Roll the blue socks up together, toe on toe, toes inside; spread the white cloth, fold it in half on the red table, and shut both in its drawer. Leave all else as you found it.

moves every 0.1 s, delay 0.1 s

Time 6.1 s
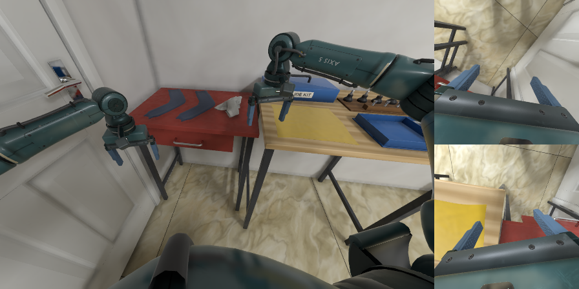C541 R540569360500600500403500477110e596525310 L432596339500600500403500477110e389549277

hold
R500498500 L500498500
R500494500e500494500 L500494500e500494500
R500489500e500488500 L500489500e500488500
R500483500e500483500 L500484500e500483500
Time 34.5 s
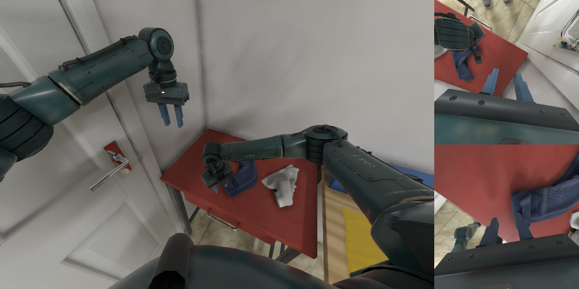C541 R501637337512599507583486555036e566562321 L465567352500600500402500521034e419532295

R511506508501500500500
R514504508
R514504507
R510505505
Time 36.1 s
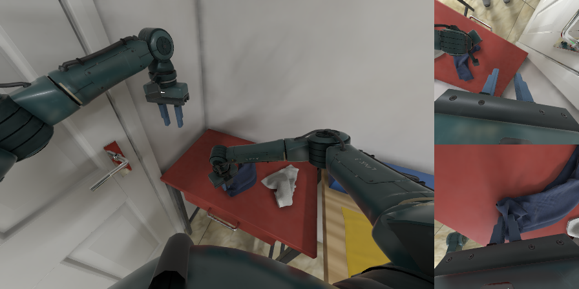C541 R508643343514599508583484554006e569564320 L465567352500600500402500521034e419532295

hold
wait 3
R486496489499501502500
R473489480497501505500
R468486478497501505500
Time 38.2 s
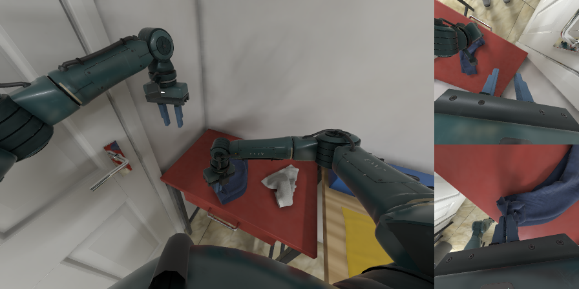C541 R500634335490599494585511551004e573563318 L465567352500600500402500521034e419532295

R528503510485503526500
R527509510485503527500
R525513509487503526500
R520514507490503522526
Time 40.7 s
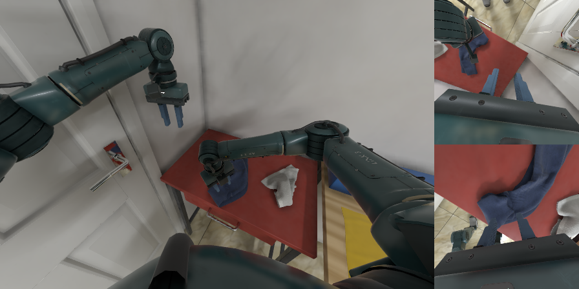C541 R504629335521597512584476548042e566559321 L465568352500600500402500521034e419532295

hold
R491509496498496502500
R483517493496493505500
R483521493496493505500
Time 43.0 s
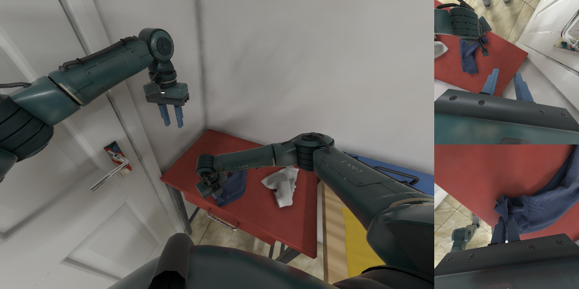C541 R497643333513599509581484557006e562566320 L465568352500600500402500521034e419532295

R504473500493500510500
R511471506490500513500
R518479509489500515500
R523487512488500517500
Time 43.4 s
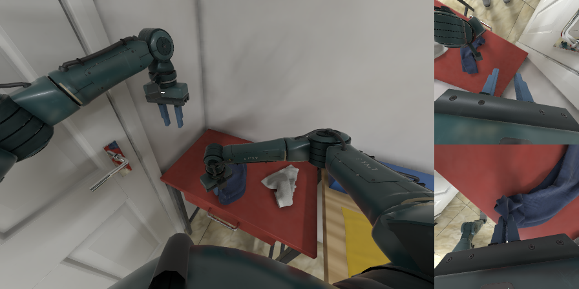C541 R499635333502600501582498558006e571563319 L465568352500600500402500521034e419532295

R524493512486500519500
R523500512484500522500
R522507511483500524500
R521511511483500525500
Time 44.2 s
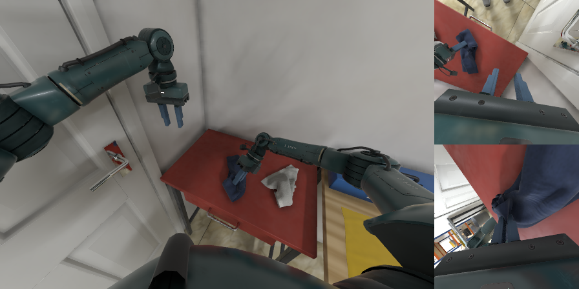C541 R518638343443571459559570541006e590574307 L465568352500600500402500521034e419532295

R504505502497499505500
R501502501
hold
hold
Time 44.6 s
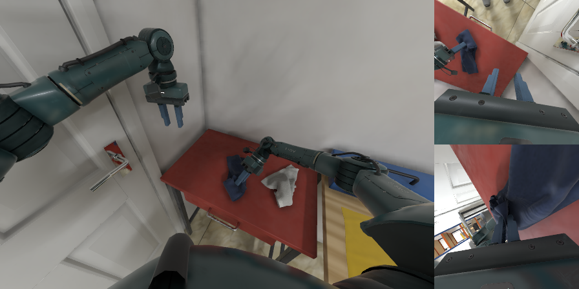C541 R520640344439566456553575538006e588575307 L465568352500600500402500521034e419532295

hold
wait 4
R500500499500500500524
hold
hold
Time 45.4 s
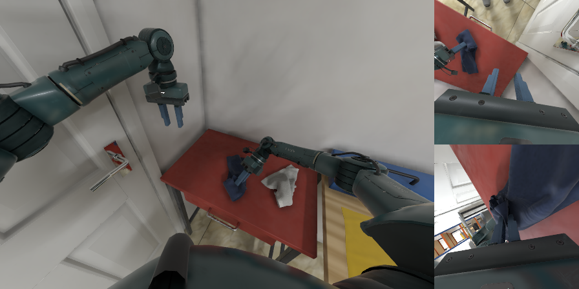C541 R520640344439566456554575538012e588575307 L465568352500600500402500521034e419532295

hold
hold
hold
R504498503501500499500
R510490507502500498500
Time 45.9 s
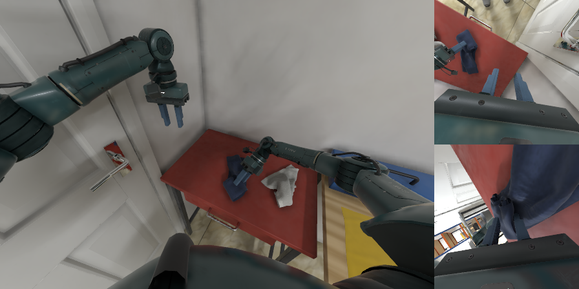C541 R520639344439566456553575538029e588575307 L465568352500600500402500521034e419532295

R513483510503500496512
R512480509505500493500
R509480506508500489500
R505481504511500485500
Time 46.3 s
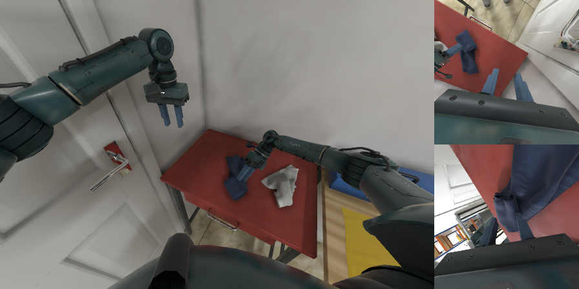C541 R524633347443571459558570542042e592571308 L465568352500600500402500521034e419532295

R502484502511500485500
R500490501507500490500
R500496500503500495500
R500499500
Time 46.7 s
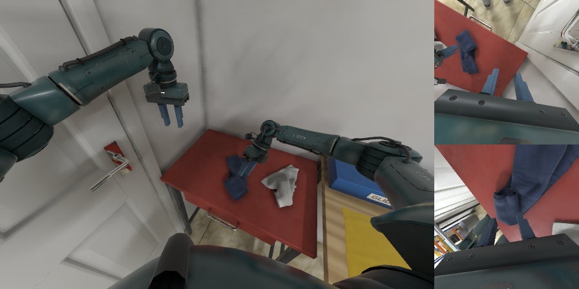C541 R526626349459586471570550551042e596563308 L465568352500600500402500521034e419532295

hold
hold
R491503493507501489500
R482506487514503477500
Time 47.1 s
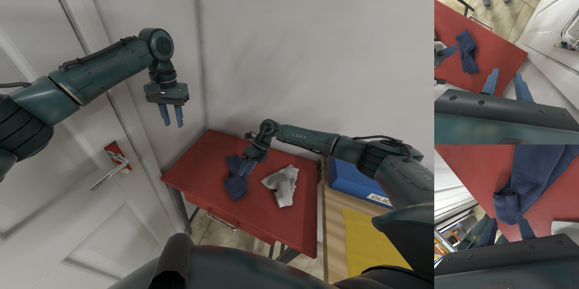C541 R526626348460587471571550551042e596563308 L465568352500600500402500521034e419532295

R477505485518504472500
R479505486518504473500
R481505487517504474500
R483507488516504476500
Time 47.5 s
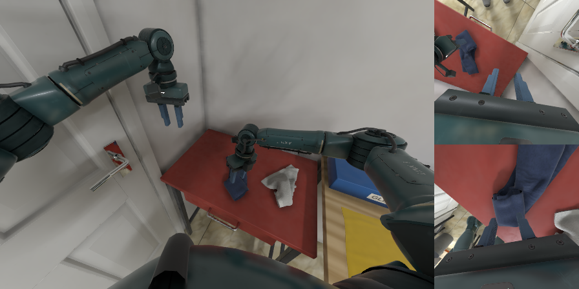C541 R517629342494600494584509554042e588559314 L465568352500600500402500521034e419532295

R488513492512503482500e463502513
R494520496508502489500
R500525499504501493500
R501526500502500495500
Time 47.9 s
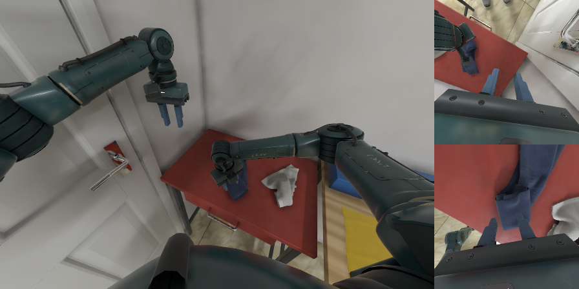C541 R512634339521597512584476549042e573560320 L465567352500600500402500521034e419532295

R501520500
R500512500
R500506500
R500502500501500500460
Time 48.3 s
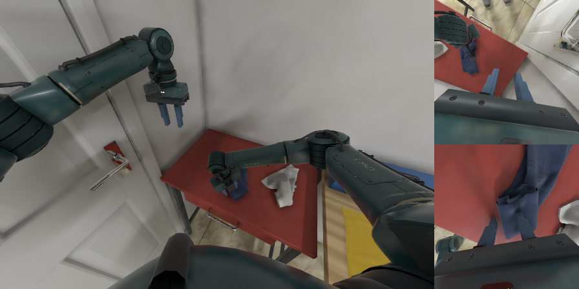C541 R512643339525596514583471548041e569564319 L465567352500600500402500521034e419531295

R500501500500500500460
R500501500500500500460
hold
hold
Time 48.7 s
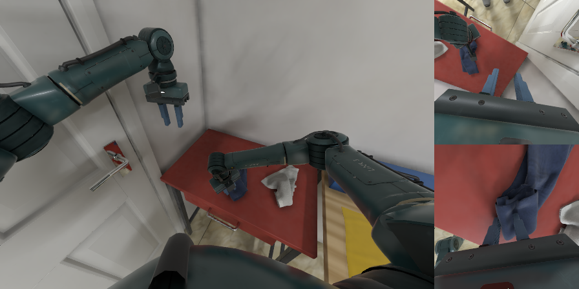C541 R512643339525596515583471548023e569564319 L465567352500600500402500521034e419532295

R500501500
hold
hold
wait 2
R486494492497499504500
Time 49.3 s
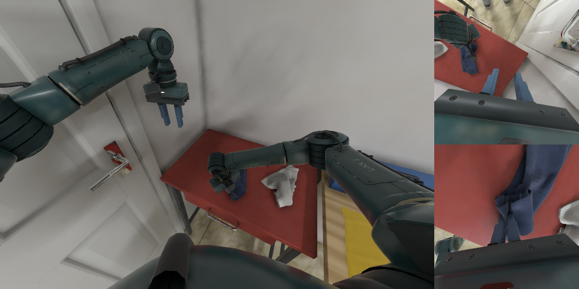C541 R512643339525596515583471548007e569564319 L465567352500600500402500521034e419532295

R473487484495497507500
R467483481494496509500
R470484484494495509500
R483485494490491512500
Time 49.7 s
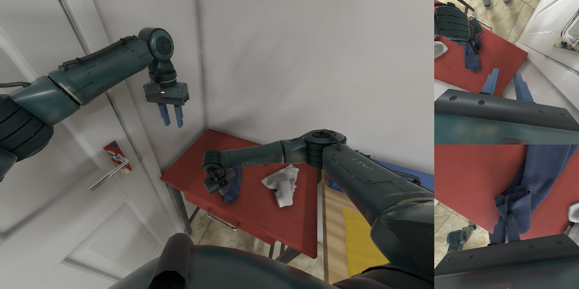C541 R503638333517598510583480552007e567564320 L465567352500600500402500521034e419532295

R497486505486487516500
R509488514483485519500
R514491518482483519500
R515497518480483519500
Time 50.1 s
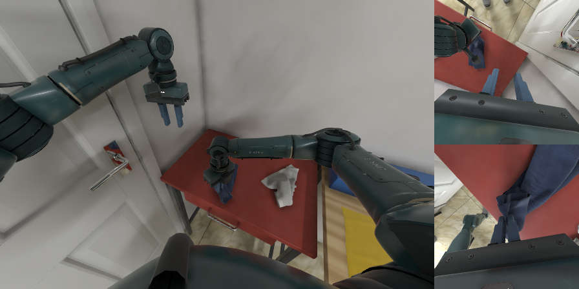C541 R500632334495600492574509567007e575563318 L465567352500600500402500521034e419532295

R514504517478483518500
R513509515478484517500
R511509513480486516500
R509509511484489512500
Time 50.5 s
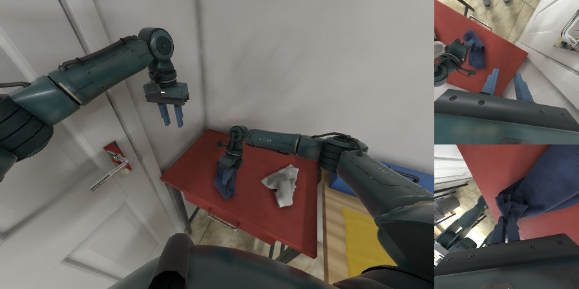C541 R506633342475588459549548573006e576567316 L465567352500600500402500521034e419532295

R506509508488492508500
R505510507491494505500
R506510506491495505523
R505506504494497503500
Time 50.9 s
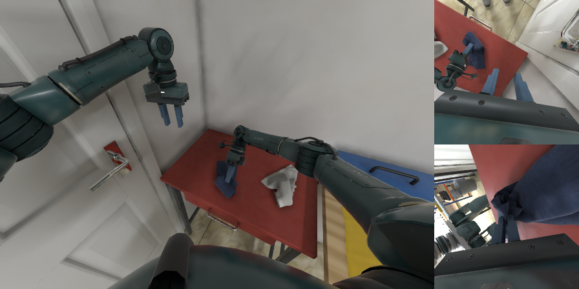C541 R509637346470573439532568566006e562571318 L465567352500600500402500521034e419531295

R502502501498499501500
R501501501
R501501501
R502495506
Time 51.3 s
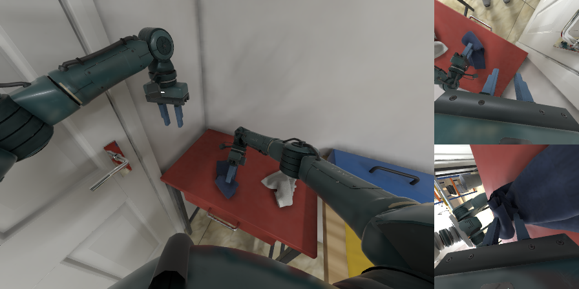C541 R510638346470569434528573563029e553572318 L465567352500600500402500521034e419531295

R506487514500500500514
R507482516502500499500
R505482512506500497500
R505484509510500495500
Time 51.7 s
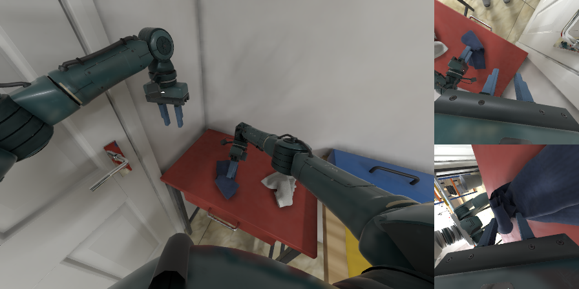C541 R512634351470570435529572564043e548569319 L465567352500600500402500521034e419532295

R503486505513500494500
R501486502515500493500
R500489500514500494500
R500493500509500496500
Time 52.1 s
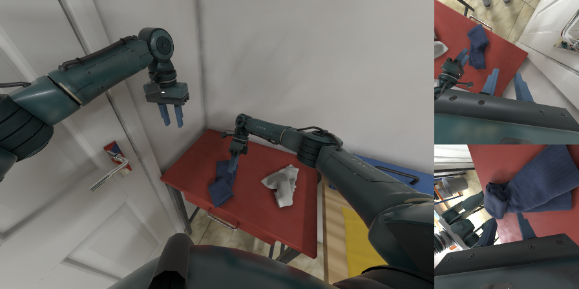C541 R514627353477583449534556575043e566564320 L465567352500600500402500521034e419532295

R500496500505500498500
hold
hold
hold
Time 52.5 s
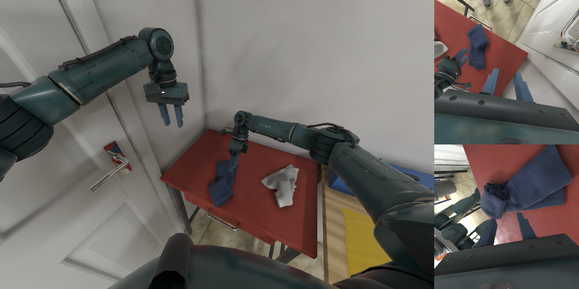C541 R514625353480588457537547580043e571562320 L465567352500600500402500521034e419532295

hold
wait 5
R491503491507509493500
R482505481514518486500
R478505476518522483500
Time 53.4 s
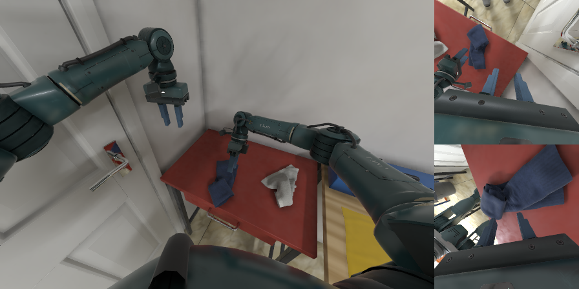C541 R512626352482590461542543580043e573561319 L465567352500600500402500521034e419531295

R478505477518523483500
R478505476517523483500
R480504476517522483500
R482504478517521484500
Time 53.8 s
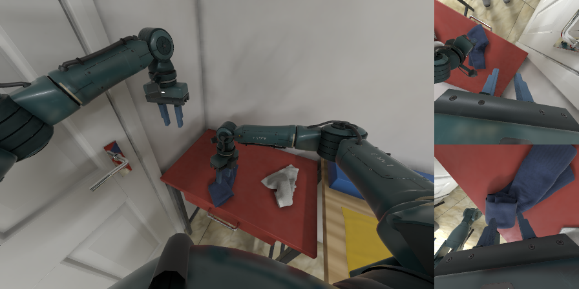C541 R503628342498599490573509568043e573558320 L465567352500600500402500521034e419532295

R484507480515519485500
R489514487511513489500
R495521494507507492500
R500525498503503494500
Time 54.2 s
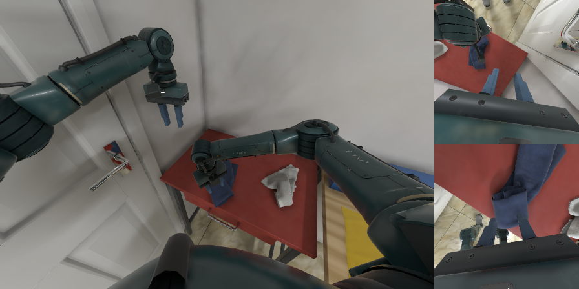C541 R496631333519598509586479546043e559559322 L465567352500600500402500521034e419532295

R502526499502501495500
R501520500
R500512500
R500505500500500500497
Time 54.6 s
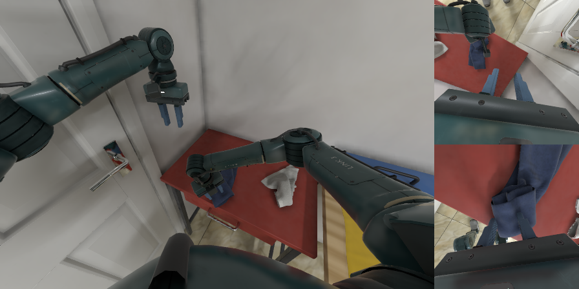C541 R497642333526596512586471542043e554564321 L465567352500600500402500521034e419532295

R500502500500500500490
R501501500500500500490
R500501500500500500490
R500501500500500500490
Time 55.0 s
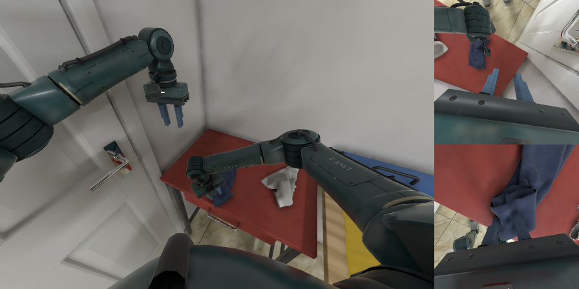C541 R497643333526596513586471542031e553564321 L465567352500600500402500521034e419532295

R500501500500500501490
R500501500499500501490
R500501500499500500492
R500501499500500500493
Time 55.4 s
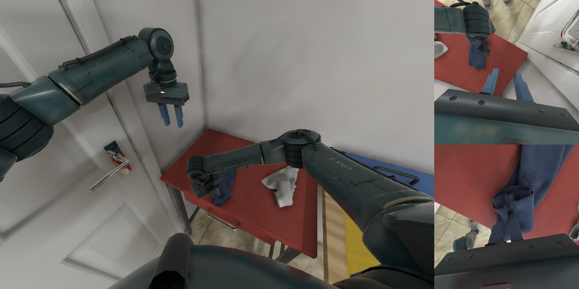C541 R497643333526596513586471542013e554564321 L465567352500600500402500521034e419532295

R500501499500500500495
hold
hold
hold
R497492485496496509500
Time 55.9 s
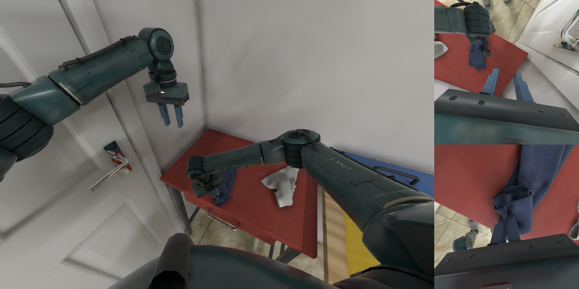C541 R497642333526596513586471542007e553564321 L465567352500600500402500521034e419532295

R495482472492491518500
R498479480489487523500
R501483495487484523500
R505487509486481524500
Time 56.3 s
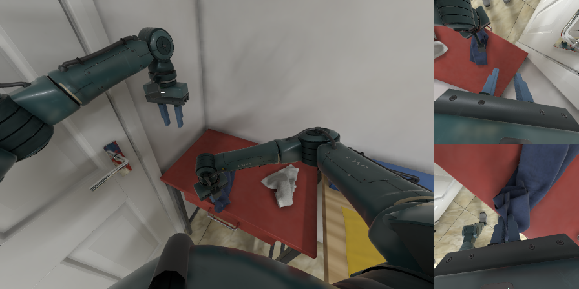C541 R495637326505600505584493554007e566563320 L465567352500600500402500521034e419532295

R508489518485479524500
R510495524484477523500
R510500526485476521500
R510505525486478517500
